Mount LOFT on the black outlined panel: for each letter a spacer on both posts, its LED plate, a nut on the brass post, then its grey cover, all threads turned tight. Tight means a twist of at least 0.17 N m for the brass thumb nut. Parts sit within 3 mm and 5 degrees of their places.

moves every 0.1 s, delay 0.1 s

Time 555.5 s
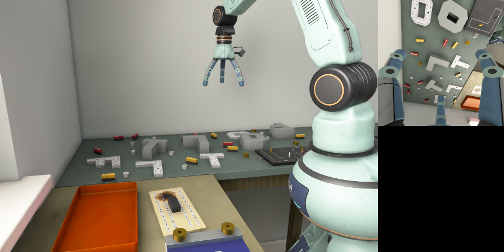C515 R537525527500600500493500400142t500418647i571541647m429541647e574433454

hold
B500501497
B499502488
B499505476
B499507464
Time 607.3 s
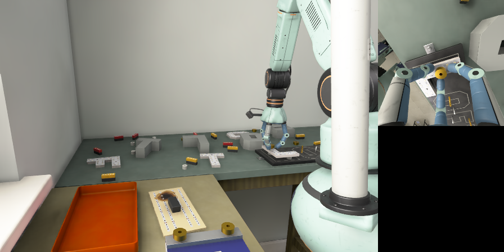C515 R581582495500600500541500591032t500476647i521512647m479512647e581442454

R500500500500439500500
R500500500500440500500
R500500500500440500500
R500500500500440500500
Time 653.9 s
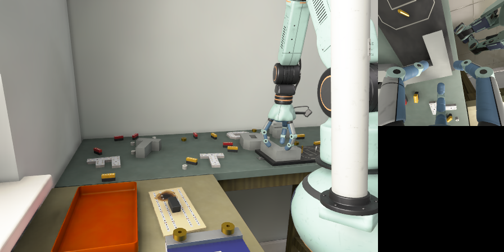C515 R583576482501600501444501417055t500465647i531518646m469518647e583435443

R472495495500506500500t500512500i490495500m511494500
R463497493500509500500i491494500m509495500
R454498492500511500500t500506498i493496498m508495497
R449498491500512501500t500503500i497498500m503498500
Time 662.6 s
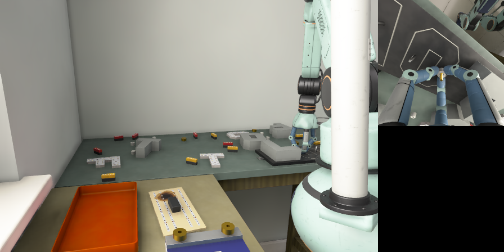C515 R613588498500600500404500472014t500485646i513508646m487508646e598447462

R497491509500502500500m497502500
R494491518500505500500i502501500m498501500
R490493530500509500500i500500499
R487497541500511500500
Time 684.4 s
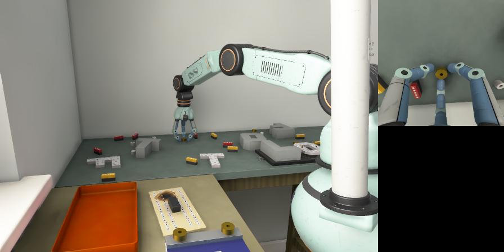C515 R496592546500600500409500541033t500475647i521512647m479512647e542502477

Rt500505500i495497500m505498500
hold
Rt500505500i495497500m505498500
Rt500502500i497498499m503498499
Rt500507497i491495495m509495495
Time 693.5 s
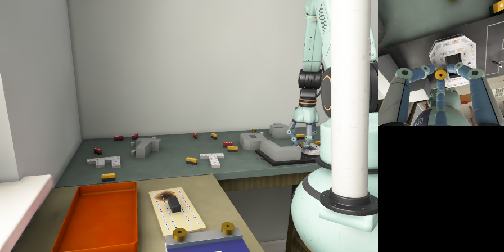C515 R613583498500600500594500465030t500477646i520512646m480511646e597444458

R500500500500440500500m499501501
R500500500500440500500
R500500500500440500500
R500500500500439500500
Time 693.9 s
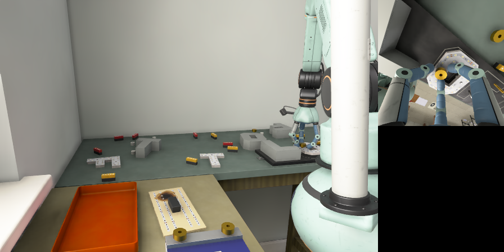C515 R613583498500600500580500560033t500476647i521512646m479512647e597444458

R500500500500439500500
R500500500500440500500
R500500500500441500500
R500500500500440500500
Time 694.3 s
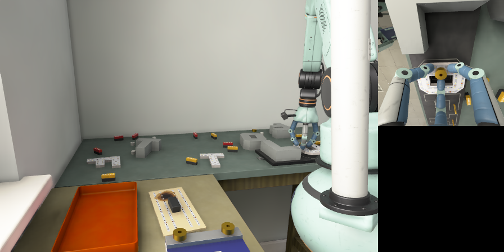C515 R613583498500600500514500599033t500476647i521512646m479512647e597444458

R500500500500439500500
R500500500500439500500
R500500500500439499500
R500500500500440499500
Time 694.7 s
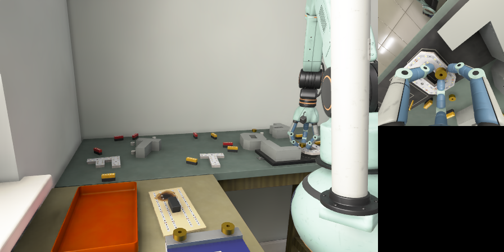C515 R613582498500600500430500572033t500476647i521512646m479512647e597444458

R500500500500440500500
R500500500500441500500
R500500500500441500500
R500500500500441500500
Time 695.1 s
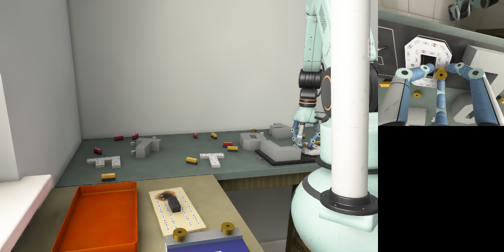C515 R613582498500600500400500490033t500476647i521512646m479512647e597444458

R500500500500440500500
R500500500500444500500
R500500500500465500500
hold
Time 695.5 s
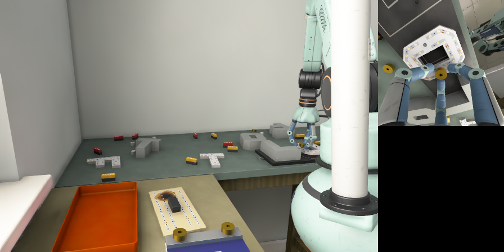C515 R613582498500600500440500420033t500476647i521512646m479512647e597444458

hold
hold
Rt500505500i497498501m505497500
R500500500500501500500
R500500500500503500500t500505500i496498500m505497500
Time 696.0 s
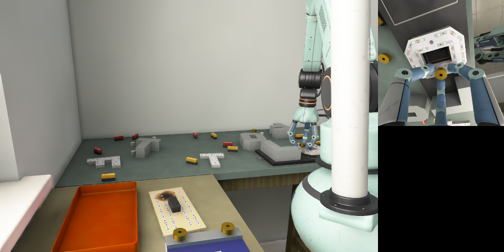C515 R613582498500600500443500418028t500478647i520511647m481511647e597444458

R500500500500506500500t500505500i495497500m505497500
R500500500500514500500t500505500i495497500m505497500
R500500500500525500500t500500499i498499500m501499500
R500501500500539500500t500505497i494497496m506495496
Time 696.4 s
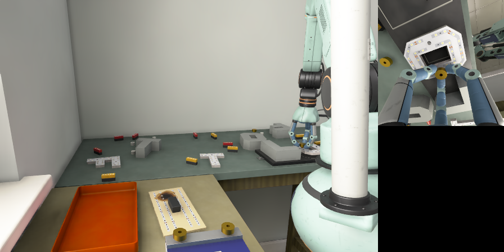C515 R613582498500600500431500428021t500482648i516509648m484510648e597444458

R500501500500552500500t500509495i489494493m511492493
R500500500500557500500t500511495i487493492m514491492
R500500500500558500500t500512495i486493493m514491492
R500500500500559500500
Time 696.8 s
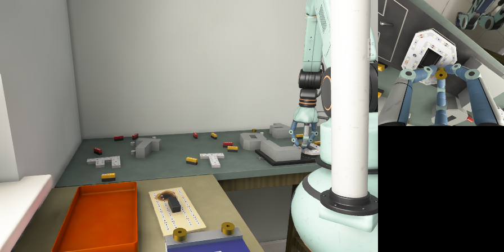C515 R613583498500600500400500495019t500482646i516508646m485509647e597444458

R500499500500559500500
R500499500499558500500
R500500500499559500500
R500500500500558500500
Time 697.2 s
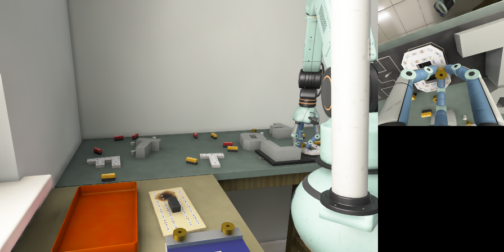C515 R613583498500600500433500574019t500483646i516508646m485509647e597444458

R500499500501558500500
R500499500500559500500
R500500500500558500500
R500500500500559500500
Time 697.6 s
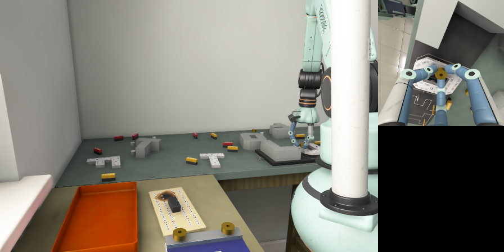C515 R613583498500600500514500599019t500483646i516508646m485509647e597444458

R500499500500557500500
R500499500500558500500
R500499500500559500500t500511495m513490492
R500499500500559500500
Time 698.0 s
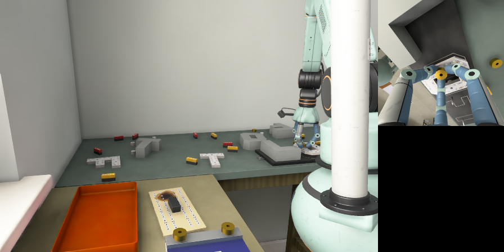C515 R613583498500600500585500553019t500483646i516508646m485509647e597444458

R500499500501558500500
R500499500501559500500
R500499500500559500500
R500499500500559500500
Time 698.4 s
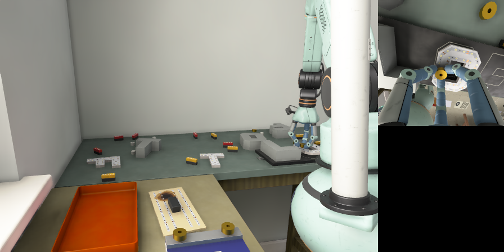C515 R613583498500600500595500470019t500483646i515509646m485509647e597444458

R500499500500559500500
R500499500500558500500
R500499500500558500500
R500499500500558500500
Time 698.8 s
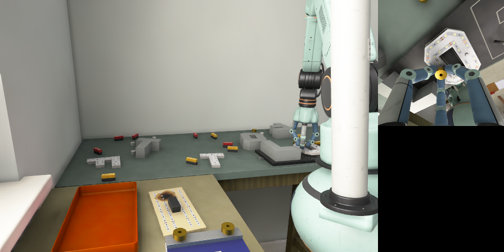C515 R613583498500600500538500408019t500483646i515509646m485509647e597444458

R500499500500555500500
R500499500500534500500
hold
hold
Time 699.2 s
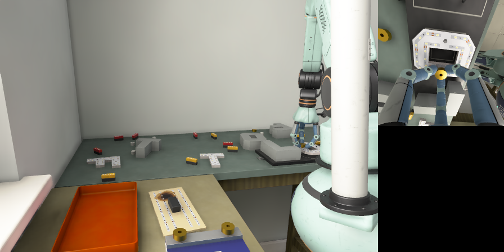C515 R613583498500600500476500403019t500483646i515509646m485509647e597444458

hold
R500499500500500500500
R500499500500499500500t500508497i489495495m510492495
R500499500500495500500t500503499i496498498m504497498
R500499500500488500500t500499500i501500500m499501500
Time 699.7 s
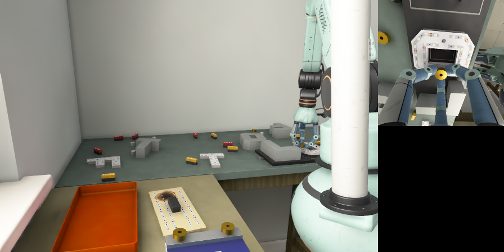C515 R613583498500600500477500403019t500482647i515509646m485509647e597444458

R500499500500469500500t500497500i503501500m498502500
R500499500500450500500t500495500i504502500m496503500
R500500500500441500500t500494500i505503500m495503500
R500500500500441500500t500496500i503502500
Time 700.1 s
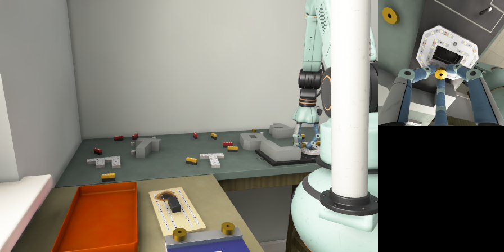C515 R613582498500600500531500405027t500478647i519511647m481511647e597444458

R500500500500440500500m498501500
R500500500500440500500
R500500500500439500500
R500500500500440500500
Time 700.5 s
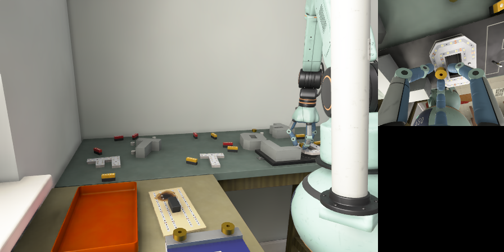C515 R613582498500600500594500465033t500475647i521512647m479512647e597444458

R500500500500440500500
R500500500500440500500
R500500500500441500500
R500500500500439500500
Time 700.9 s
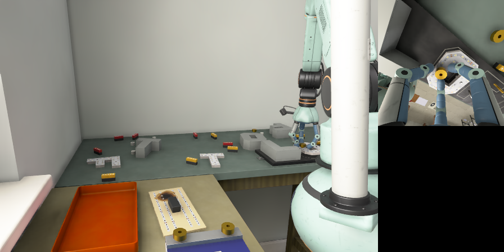C515 R613582498500600500586500552033t500475647i521512647m479512647e597444458

R500500500500441500500
R500500500500441500500
R500500500500439500500
R500500500500440500500
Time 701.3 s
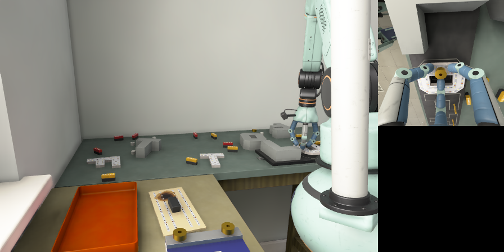C515 R613582498500600500514500599033t500475647i521512647m479512647e597444458

R500500500500440500500
R500500500500440500500
R500500500500440500500
R500500500500440500500
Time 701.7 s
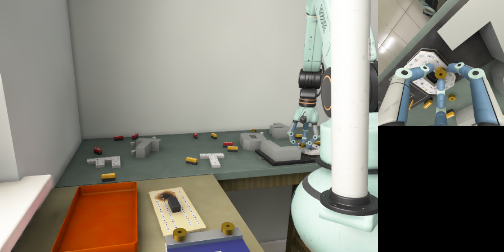C515 R613582498500600500431500572033t500475647i521512647m479512647e597444458

R500500500500439499500
R500500500500441499500
R500500500500441500500
R500500500500439500500
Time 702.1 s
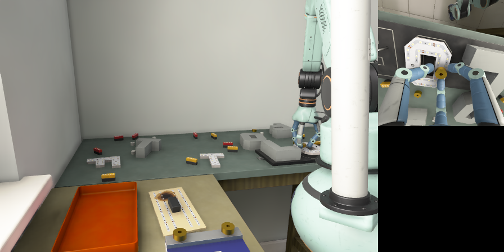C515 R613582498500600500400500491033t500475647i521512647m479512647e597444458

R500500500500440500500
R500500500500443500500
R500500500500466500500
R500500500500488500500
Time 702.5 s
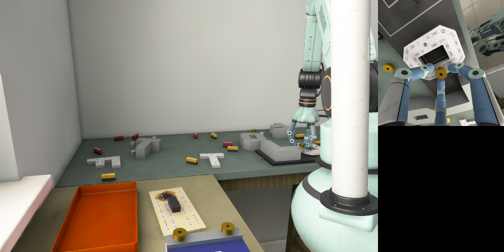C515 R613582498500600500442500418033t500475647i521512647m479512647e597444458

R500500500500498500500
hold
hold
R500500500500501500500t500506500i496497500m506497499
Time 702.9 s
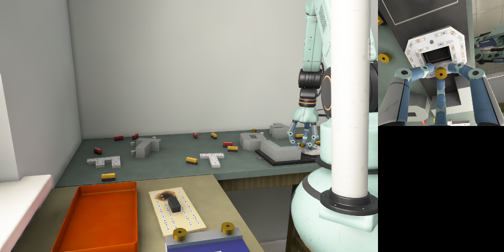C515 R613582498500600500444500417033t500475647i521512647m479512647e597444458

R500500500500502500500
R500500500500503500500t500506500i496497500
R500500500500506500500t500506500i495498500m504497500
R500501500500514500500t500501500i495498500m504498500
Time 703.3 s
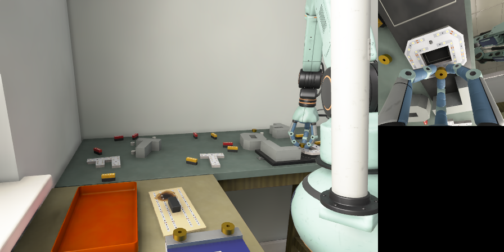C515 R613582498500600500439500420022t500482647i517509647m484510647e597444458

R500501500500524500500t500503499i497499499m502498499
R500500500500539500500t500507497i492496496m507495496
R500500500500551500500t500511495i487493493m512492493
R500500500500558500500t500512494i486493492m513492492
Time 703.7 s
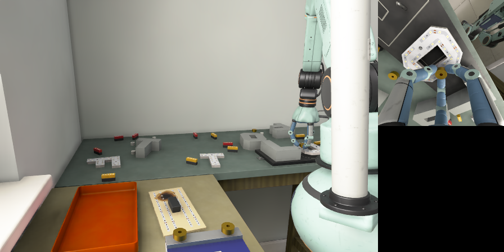C515 R613583498500600500407500463019t500483647i516509647m485509646e597444458

R500500500500559500500
R500500500500558500500m512492493
R500499500500558500500
R499499500500559500500
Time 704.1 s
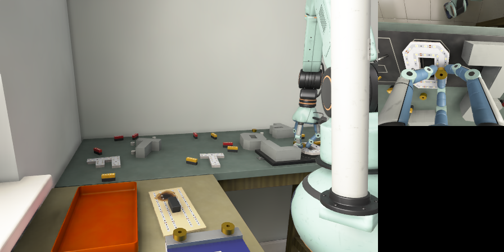C515 R613583498500600500413500549019t500483647i516508646m486509646e597444458

R499499500500558500500
R500499500500559500500
R500499500500558500500
R500499500500558501500
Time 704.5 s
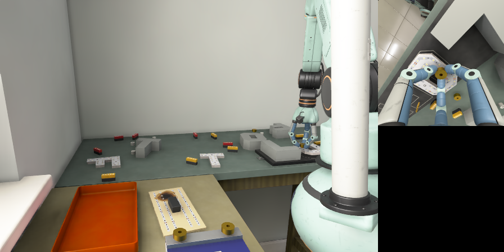C515 R613583498501600500480500598019t500483647i516508646m485509646e597444458

R500499500500559501500
R500499500500559500500
R500499500500559500500
R500499500500559500500
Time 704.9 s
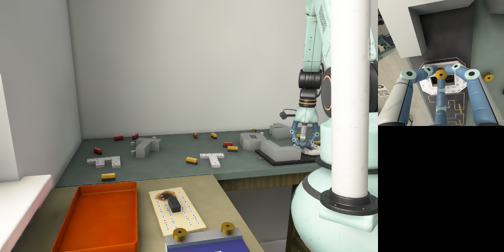C515 R613583498500600500563500577019t500483647i516508646m485509646e597444458

R500499500500558500500
R500499500500557500500m511491493
R500499500500559500500
R500499500500558500500
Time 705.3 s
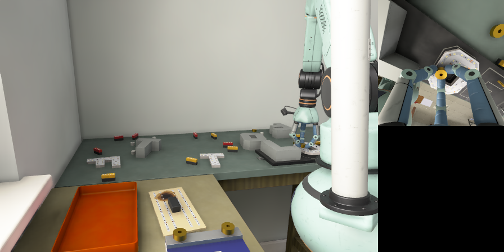C515 R613583498500600500600500502019t500483647i516508646m485509646e597444458

R500499500500559500500
R500499500500559500500
R500499500500558500500
R500499500500558500500
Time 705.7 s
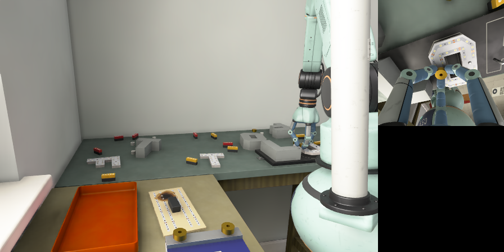C515 R613583498500600500566500425019t500483647i515509646m485509646e597444458

R500499500500559500500
R500499500500558500500
R500499500500554500500
R500499500499535500500
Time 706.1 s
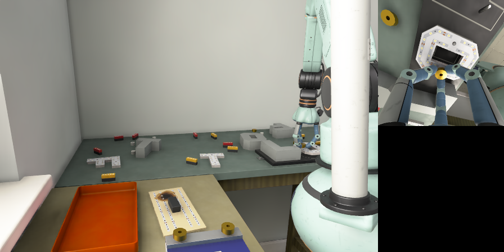C515 R613583498500600501487500401019t500483646i515509646m485509646e597444458

hold
R500499500500502499500
hold
hold
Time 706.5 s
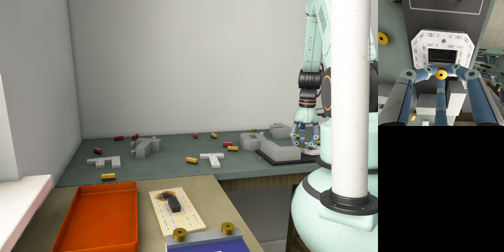C515 R613583498501600500475500403019t500483646i515509646m485509646e597444458

hold
hold
R500498500
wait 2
R500498499500495500500t500508496i490494495m509494495
R500498499500487500500t500503499i497498499m503498499
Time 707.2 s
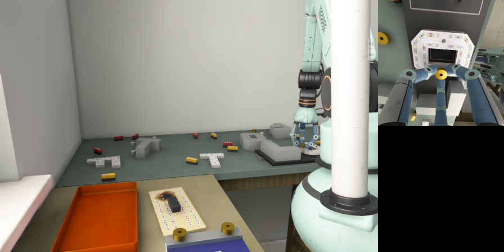C515 R613583498501600500478500402019t500483647i515509646m485508646e597444458

R500498500500468500500t500499500i501500500m499501500
R500498500500450500500t500497500i503501500m498502500
R500499500500442500500t500495500i504502500m496503500
R500500499500440500500t500494500i505503500m496503500
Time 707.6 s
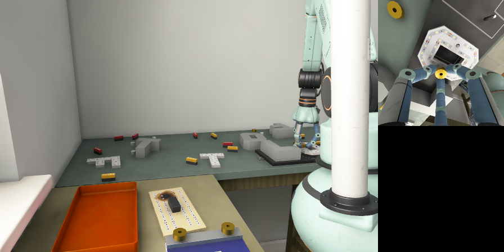C515 R613582498501600500541500409026t500479647i518510647m482510646e597444458

R500500500500440500500t500496500i503502500m497502500
R500500500500440500500
R500500500500439500500
R500500500499440500500
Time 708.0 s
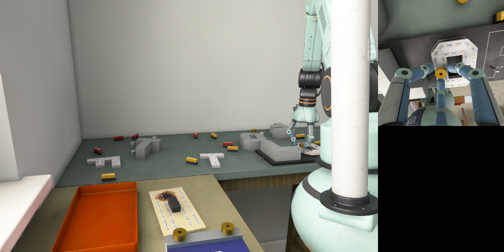C515 R613582498500600500597500475033t500475647i521512647m479512646e597443458

R500500500499440500500
R500500500500441500500
R500500500500440500500
R500500500500439500500
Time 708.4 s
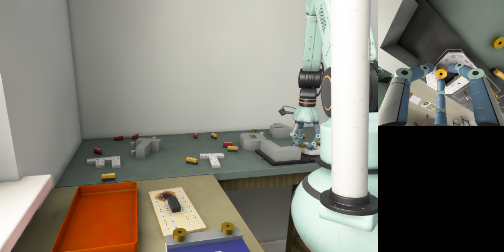C515 R613582498501600500580500561033t500475647i521512647m479512646e597444458

R500500500500440500500
R500500500500441500500
R500500500500439500500
R500500500500441500500
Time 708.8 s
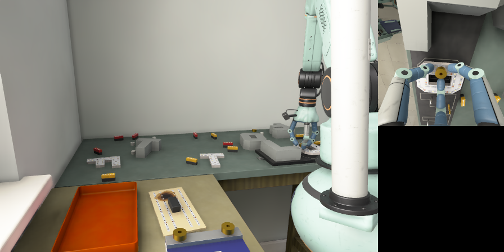C515 R613582498500600500501500600033t500475647i521512647m479512646e597443458

R500500500500441500500
R500500500500439500500
R500500500499439500500
R500500500500439500500
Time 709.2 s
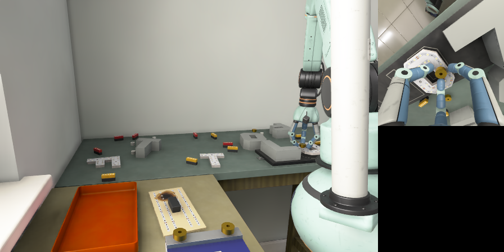C515 R613582498500600500423500564033t500475647i521512647m479512646e597444458

R500500500500440500500
R500500500500441500500
R500500500500441500500
R500500500500441500500
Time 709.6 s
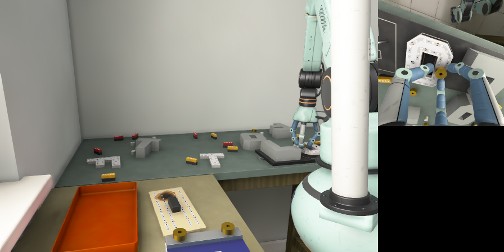C515 R613582498500600500402500479033t500475647i521512647m479512646e597444458

R500500500501441500500
R500500500501445500500
R500500500500464500500
hold
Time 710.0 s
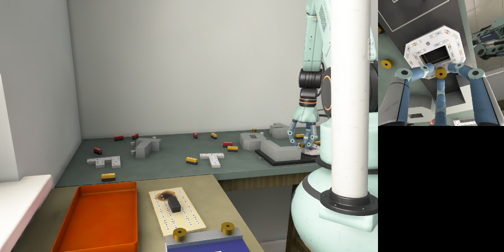C515 R613582498500600500442500418033t500475647i521512647m479512646e597444458

hold
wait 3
R500501500
hold
hold
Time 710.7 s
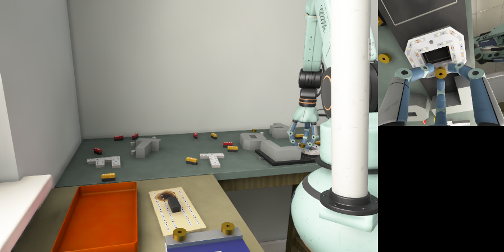C515 R613582498500600500443500418033t500475647i521512647m479512646e597444458

hold
Rt500506500i496497500m504498500
R500500500500501500500
R500500500500503500500t500506500i495497500m504498500
R500500500500506500500t500506500i495497500m504498500
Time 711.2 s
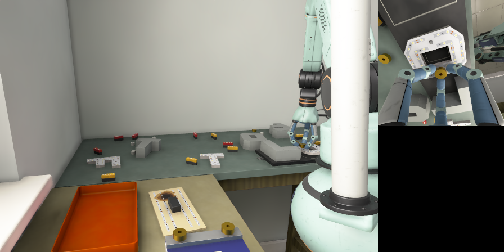C515 R613582498500600500441500420023t500481647i517509647m483510646e597444458

R500500500500514500500t500501500i495498500m504498500
R500500500500524500500i499500499m504498500
R500501500500539500500t500506498i494497497m504497498
R500501500500552500500t500511495i489494494m509494494
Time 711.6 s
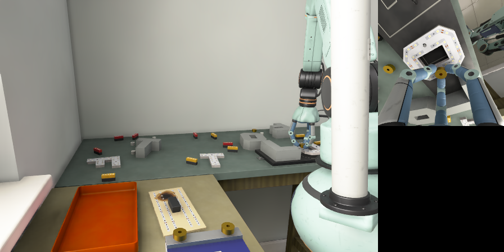C515 R613582498500600500416500446021t500482647i516509647m484510647e597444458

R500500500500557500500t500513495i486493493m511492493
R500500500500558500500t500513494i485492492m512491493
R500500500500557500500
R499500500500558500500
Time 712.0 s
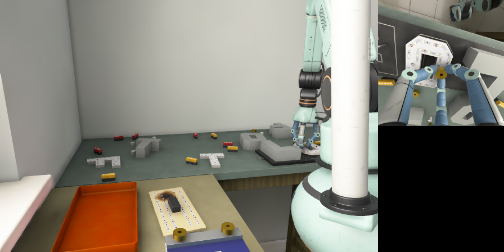C515 R613583498500600500404500528019t500483647i515508647m485509646e597444458

R499499500500559500500
R500499500500560500500
R500500500500558500500
R500500501500559501500
